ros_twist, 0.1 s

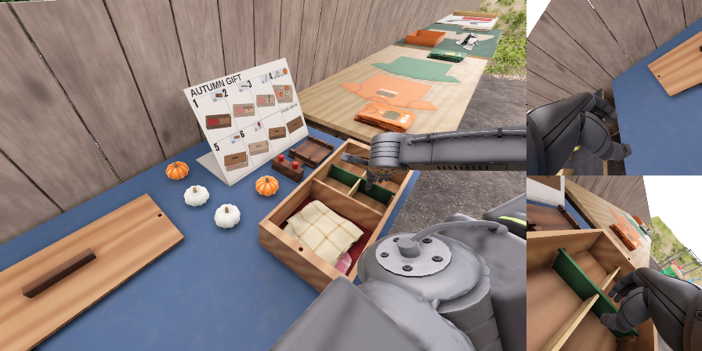R 249 -562 60, -2 -7 -100, 28 -96 7, 27, tips 12 19 105, 18 60 106, 4 59 106, -10 60 102, -23 62 92. L 281 457 192, 0 0 -100, -92 -40 0, 44, tips 13 -11 105, 17 -67 105, 3 -68 105, -11 -68 102, -24 -70 92. Base. Head -40 43. Camera 113 -54 487, 56 -47 -68, -64 -76 0

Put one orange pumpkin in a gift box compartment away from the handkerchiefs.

right_twist: {linear: {x: 0.005, y: 0.004, z: 0.090}, angular: {x: 0.00, y: 0.00, z: 0.00}}
right_gripper: {position: 0.028}
right_thumb: {thumb_x: 0.000, thumb_y: 0.000, thumb_z: 0.000}
right_index: {index_x: 0.000, index_y: 0.000, index_z: 0.000}
right_middle: {middle_x: 0.000, middle_y: 0.000, middle_z: 0.000}
right_ring: {ring_x: 0.000, ring_y: 0.000, ring_z: 0.000}
right_little: {little_x: 0.000, little_y: 0.000, little_z: 0.000}
left_twist: {linear: {x: 0.000, y: 0.000, z: 0.000}, angular: {x: 0.00, y: 0.00, z: 0.00}}
left_gripper: {position: 0.045}
left_thumb: {thumb_x: 0.000, thumb_y: 0.000, thumb_z: 0.000}
left_index: {index_x: 0.000, index_y: 0.000, index_z: 0.000}
left_middle: {middle_x: 0.000, middle_y: 0.000, middle_z: 0.000}
left_ring: {ring_x: 0.000, ring_y: 0.000, ring_z: 0.000}
left_little: {little_x: 0.000, little_y: 0.000, little_z: 0.000}
cmd_vel: {linear: {x: 0.000, y: 0.000}, angular: {z: 0.00}}
head: {pan: 0.00, tilt: 0.00}
